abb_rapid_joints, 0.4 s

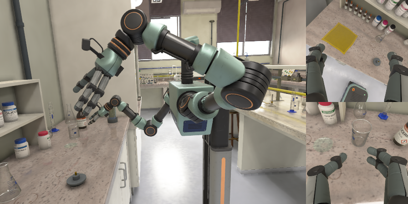R joints 30 11 109 6 -85 86, 674 -300 127, 80 -7 -60, 2 -99 15, 42, tips 0 -30 146, 12 29 146, -12 29 146. L joints 36 114 108 -76 79 -46, 444 496 421, 67 12 -73, 39 -89 21, 126, tips 0 75 145, 12 -74 147, -12 -74 147. Torso joints 673. Base. Camera 267 990 493, -3 -98 -19, -100 4 -4
T_ROB_R: MoveAbsJ [29.7,10.7,108.6,5.7,-85.0,85.9], vmax, fine, tool0;
T_ROB_R: g_MoveTo 42.0;
T_ROB_R: Set_thumb [0.0,-30.3,145.7];
T_ROB_R: Set_index [11.5,28.9,146.4];
T_ROB_R: Set_middle [-11.5,28.7,146.2];
T_ROB_L: MoveAbsJ [36.3,113.6,108.3,-76.1,79.0,-45.6], vmax, fine, tool0;
T_ROB_L: g_MoveTo 126.1;
T_ROB_L: Set_thumb [0.0,75.1,145.4];
T_ROB_L: Set_index [11.5,-74.1,146.5];
T_ROB_L: Set_middle [-11.5,-74.1,146.5];
Set_torso [673.5];
Set_base [0.0,0.0,0.0];

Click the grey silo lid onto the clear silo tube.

T_ROB_R: MoveAbsJ [34.1,1.0,99.9,9.3,-82.6,69.5], vmax, fine, tool0;
T_ROB_R: g_MoveTo 42.7;
T_ROB_R: Set_thumb [0.0,-30.8,145.9];
T_ROB_R: Set_index [11.5,29.3,146.5];
T_ROB_R: Set_middle [-11.5,29.1,146.3];
T_ROB_L: MoveAbsJ [36.3,113.5,108.3,-76.1,79.0,-45.6], vmax, fine, tool0;
Set_base [-0.2,-0.2,0.0];
